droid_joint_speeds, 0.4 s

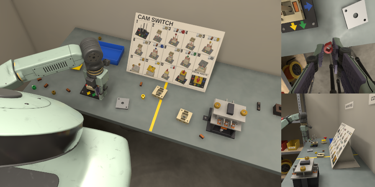R joints -73 107 70 129 64 94 -41, 564 21 110, 0 0 -100, -33 -94 0, 16. Torso joints 579. Base. Camera 24 -224 885, 59 7 -80, 16 -99 2

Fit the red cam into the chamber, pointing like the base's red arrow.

[-0.02, 0.17, -0.10, -0.27, -0.17, 0.08, -1.59, 0.89, 0.003, 0.000, 0.000, 0.000]
